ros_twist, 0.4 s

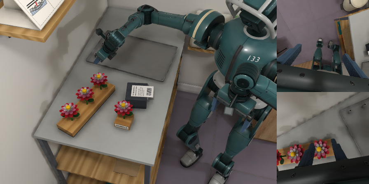R 435 -537 244, 14 -54 -83, -96 -26 1, 44. L 390 147 400, 0 0 -100, 0 -100 0, 110. Base. Camera 997 346 1197, -44 -47 -76, -73 68 0

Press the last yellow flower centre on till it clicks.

right_twist: {linear: {x: 0.056, y: 0.019, z: -0.106}, angular: {x: 0.00, y: 0.00, z: 0.00}}
right_gripper: {position: 0.036}
left_twist: {linear: {x: 0.000, y: 0.000, z: 0.000}, angular: {x: 0.00, y: 0.00, z: 0.00}}
left_gripper: {position: 0.110}
cmd_vel: {linear: {x: 0.000, y: 0.000}, angular: {z: 0.000}}
